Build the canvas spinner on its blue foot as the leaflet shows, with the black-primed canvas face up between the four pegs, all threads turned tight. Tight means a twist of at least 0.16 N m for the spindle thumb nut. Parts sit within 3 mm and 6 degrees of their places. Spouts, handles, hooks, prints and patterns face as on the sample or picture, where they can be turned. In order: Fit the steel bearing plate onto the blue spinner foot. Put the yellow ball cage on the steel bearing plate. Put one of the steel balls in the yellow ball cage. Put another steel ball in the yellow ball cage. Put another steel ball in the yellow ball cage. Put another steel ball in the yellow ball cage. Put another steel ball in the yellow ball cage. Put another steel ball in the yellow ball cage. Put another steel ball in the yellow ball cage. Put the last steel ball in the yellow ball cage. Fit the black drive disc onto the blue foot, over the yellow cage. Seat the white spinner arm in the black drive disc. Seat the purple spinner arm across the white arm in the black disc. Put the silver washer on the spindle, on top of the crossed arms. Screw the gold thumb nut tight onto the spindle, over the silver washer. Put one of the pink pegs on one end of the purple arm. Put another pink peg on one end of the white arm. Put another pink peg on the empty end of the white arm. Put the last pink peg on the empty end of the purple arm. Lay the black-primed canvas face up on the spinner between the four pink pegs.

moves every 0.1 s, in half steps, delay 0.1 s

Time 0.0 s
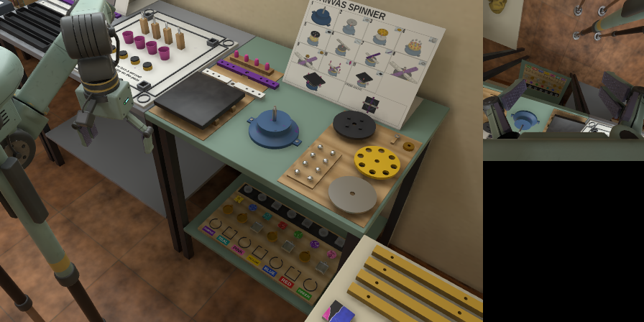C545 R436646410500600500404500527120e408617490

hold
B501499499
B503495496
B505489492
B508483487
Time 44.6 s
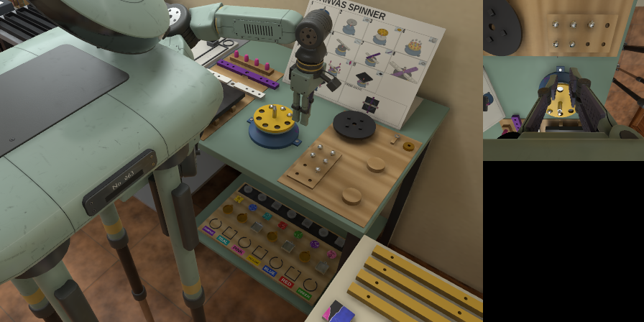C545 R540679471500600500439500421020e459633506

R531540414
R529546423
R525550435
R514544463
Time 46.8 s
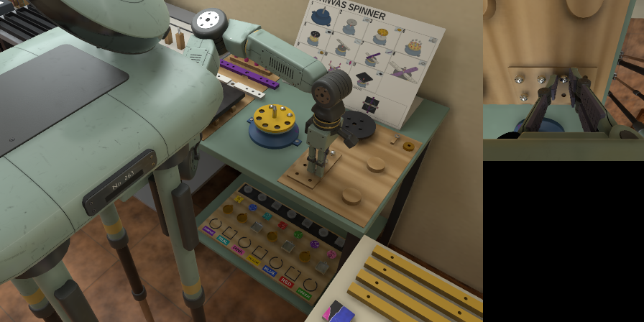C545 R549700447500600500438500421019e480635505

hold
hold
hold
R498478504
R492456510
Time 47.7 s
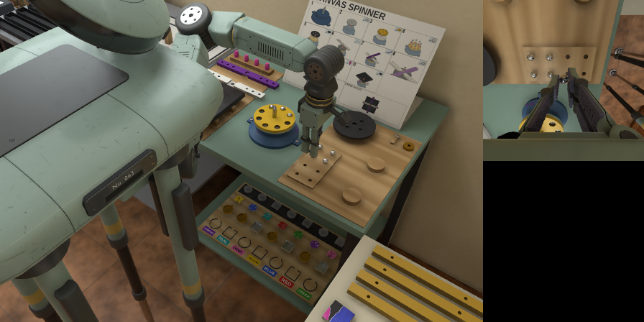C545 R543687455500600500438500421014e470632505

R442456581e411512504
R441462582
R437468584
R437476584
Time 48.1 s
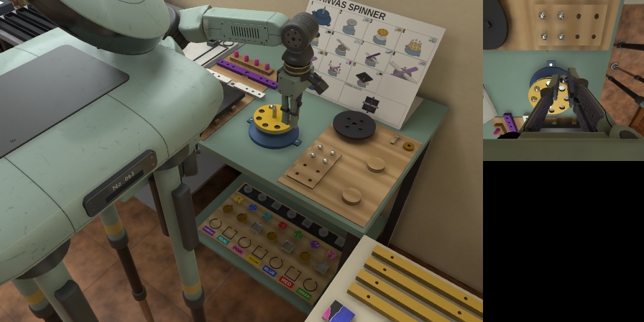C545 R530678472501600499438500421014e451634507

R437488587e411494478
R438502586e413494474
R446528572
R460552556e449522487
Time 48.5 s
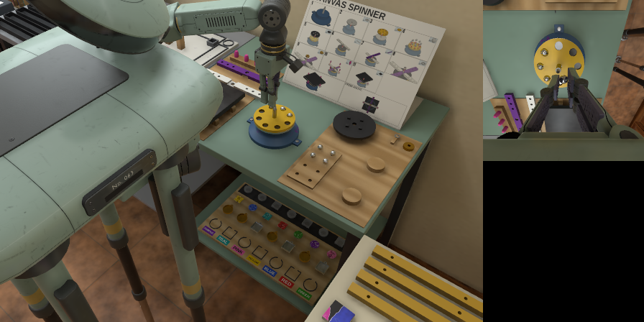C545 R517676491500600499438500421014e432636503

R479556530e464498485
R490550511e480498491
R498534501
R501520502
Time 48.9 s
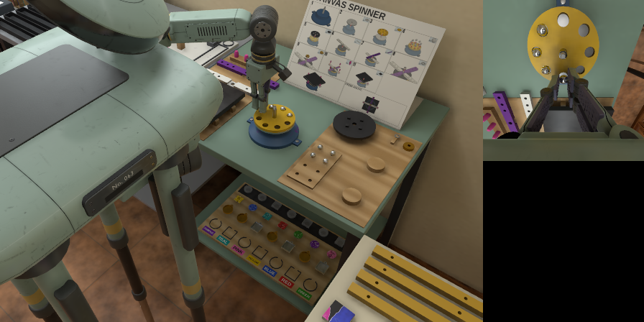C545 R513687496500600500438500421014e423638501

R502510499
hold
hold
hold
hold
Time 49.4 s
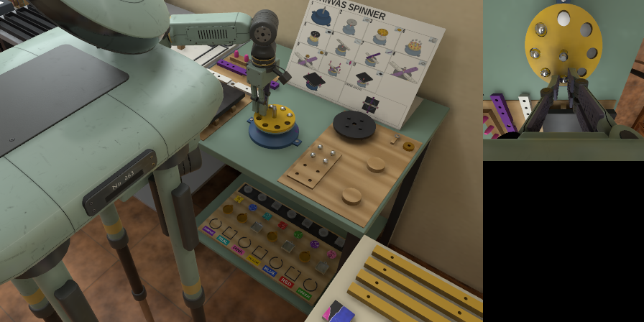C545 R513689496500600500438500421014e423640501

R500500500500500500506
hold
hold
hold
hold
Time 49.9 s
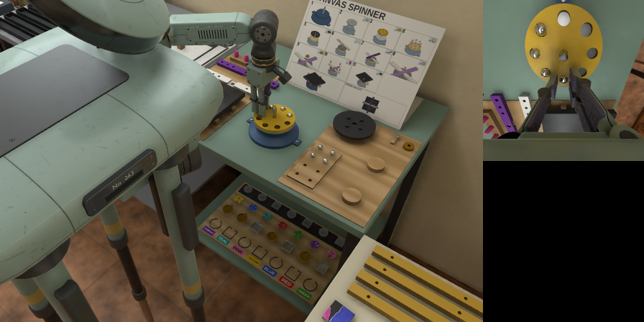C545 R513689496500600500438500421020e423640501

hold
R500476500
R504450495
R519436478
R539440461
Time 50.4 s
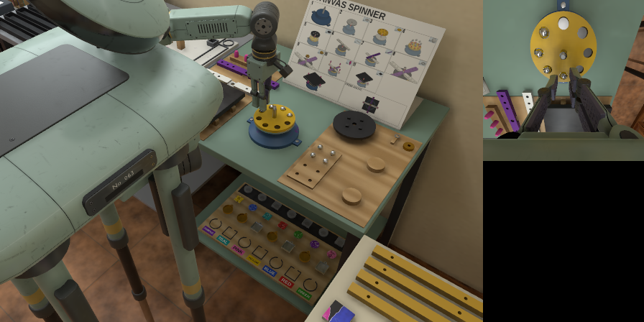C545 R514682496500600500439500421020e424637501

R558462442
R568488431
R572512427
R574526425e595510523
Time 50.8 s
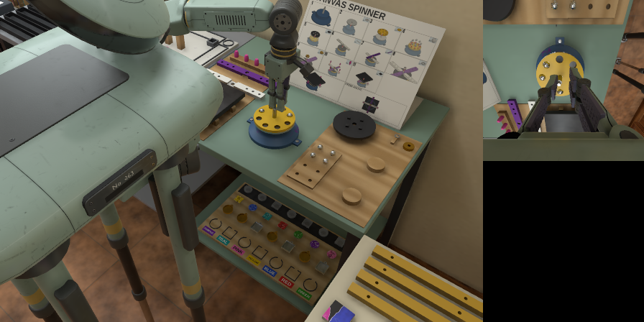C545 R526676483500600500438500421020e437629502

R570536428e598522524
R568546431e593512513
R561552438e580506504
R551556449
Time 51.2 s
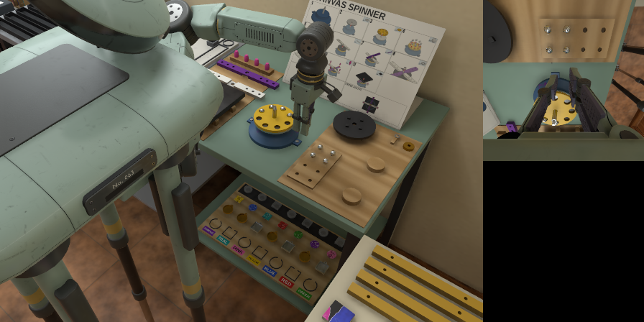C545 R541684467499600500438499421020e458630505

R532554468
R515544486
R503522498
hold
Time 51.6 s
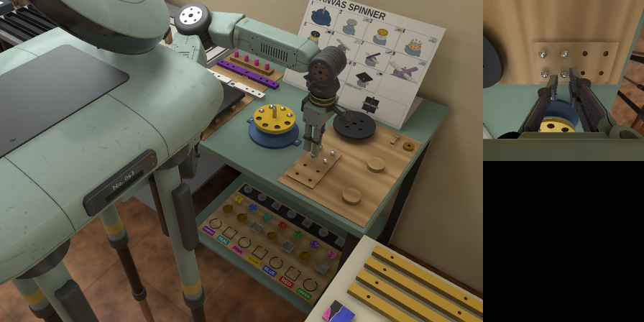C545 R547695461499600500439500421020e469632506

R498502501
hold
hold
hold
hold
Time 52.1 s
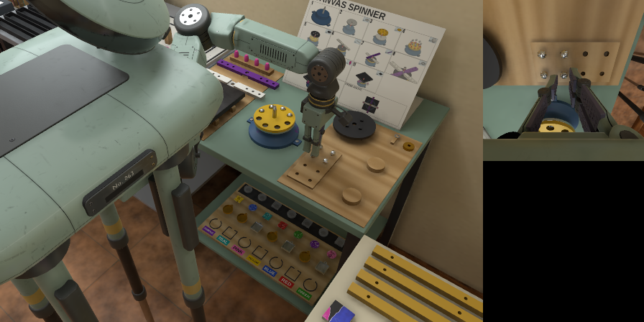C545 R547695461500600500438500421020e469633506

R500514500
R499526498
R499526498
R500516500
R500508500
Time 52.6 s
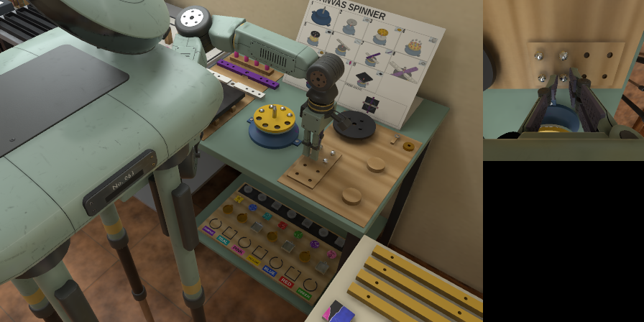C545 R547699461500600500438500421020e469635506

R500502500
hold
R500500500500500500492
hold
